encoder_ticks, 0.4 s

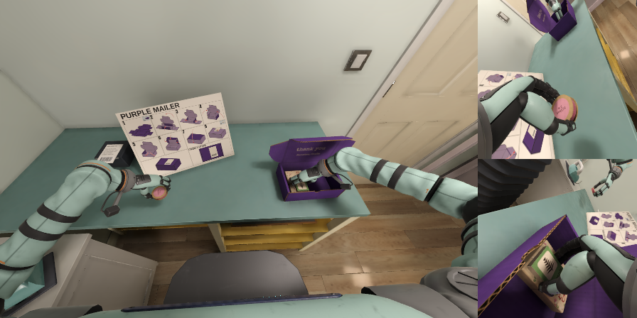R joints 35 69 -56 95 122 -53 -70, 420 -279 42, 21 1 -98, -3 100 0, 44, tips 13 8 105, 17 64 105, 3 64 105. L joints 5 53 -9 123 91 -82 -2, 367 259 117, 7 5 -100, -53 85 0, 40, tips 14 -11 105, 17 -64 105, 3 -63 105. Torso joints 347. Base. Head -3 49. Camera 88 -4 623, 63 -3 -77, -5 -100 0
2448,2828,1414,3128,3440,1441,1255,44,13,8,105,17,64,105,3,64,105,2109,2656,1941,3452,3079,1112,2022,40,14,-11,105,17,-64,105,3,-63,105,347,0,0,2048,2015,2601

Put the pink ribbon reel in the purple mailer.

2448,2828,1414,3127,3439,1442,1255,46,13,6,105,17,66,105,3,66,105,2109,2656,1941,3452,3079,1112,2022,25,13,-24,103,18,-55,103,4,-58,104,347,0,0,2048,2015,2600
